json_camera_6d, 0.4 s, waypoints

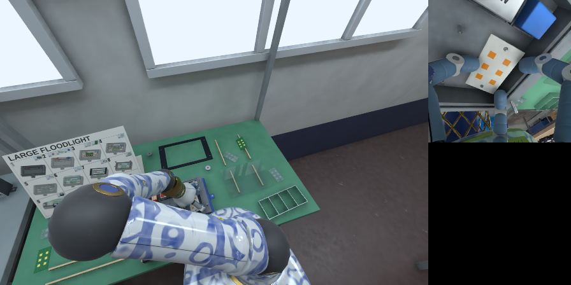R -78 251 771, 33 52 79, 89 -44 -9, 52, tips 0 -35 139, 28 18 139, -28 18 138. Base. Camera 1604, 0 -64 -77
{"arm": {"position": [-0.078, 0.251, 0.771], "rotation": [-0.302, -0.732, 0.611, 0.894, -0.440, -0.085], "gripper": 0.052, "thumb": [0.000, -0.035, 0.139], "index": [0.028, 0.018, 0.139], "middle": [-0.028, 0.018, 0.138]}, "base": [0.000, 0.000, 0.000]}

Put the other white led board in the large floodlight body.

{"arm": {"position": [-0.078, 0.247, 0.765], "rotation": [-0.302, -0.732, 0.611, 0.894, -0.441, -0.087], "gripper": 0.056, "thumb": [0.000, -0.040, 0.140], "index": [0.028, 0.018, 0.138], "middle": [-0.029, 0.018, 0.138]}, "base": [0.000, 0.000, 0.000]}
